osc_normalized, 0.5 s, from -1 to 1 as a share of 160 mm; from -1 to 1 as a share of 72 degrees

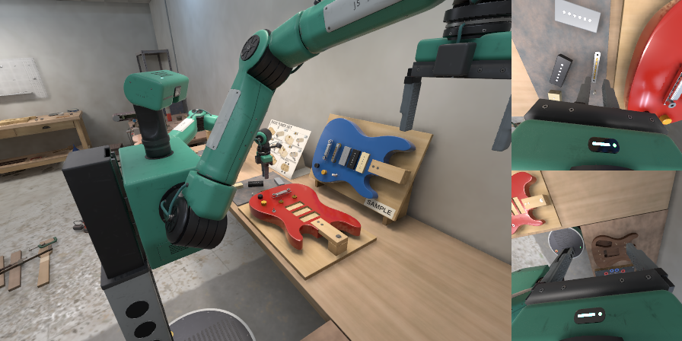R 387 -568 543, 0 0 -100, 0 -100 0, 110. L 561 262 99, 0 -1 -100, -18 -98 1, 22. Base. Camera -19 -737 655, 42 81 -41, 87 -49 -6

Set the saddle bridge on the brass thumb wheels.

[0.002, 0.000, -0.001, 0.000, 0.000, 0.000, -1.00, -0.001, 0.013, -0.239, 0.003, 0.004, 0.023, 0.59, 0.000, 0.000, 0.000]
